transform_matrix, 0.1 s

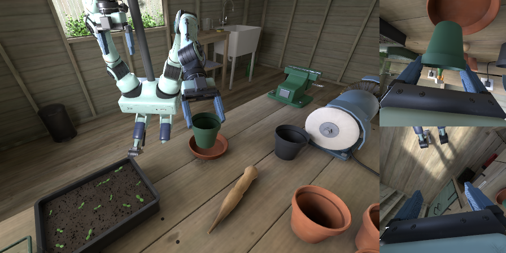R 291 58 253, 0 0 -100, 0 100 0, 94. L 547 403 125, 76 28 -59, -35 94 0, 83. Camera 979 424 411, -81 -13 -58, -13 99 -4
right matrix: -1.000 -0.001 0.000 0.291 -0.001 1.000 0.000 0.058 0.000 0.000 -1.000 0.253; gripper: 0.094
left matrix: -0.549 -0.347 0.760 0.547 -0.202 0.938 0.282 0.403 -0.811 0.001 -0.585 0.125; gripper: 0.083

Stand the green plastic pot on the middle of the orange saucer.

right matrix: -1.000 -0.001 0.000 0.292 -0.001 1.000 0.000 0.058 0.000 0.000 -1.000 0.253
left matrix: -0.549 -0.366 0.752 0.526 -0.214 0.931 0.296 0.411 -0.808 0.002 -0.589 0.115; gripper: 0.081
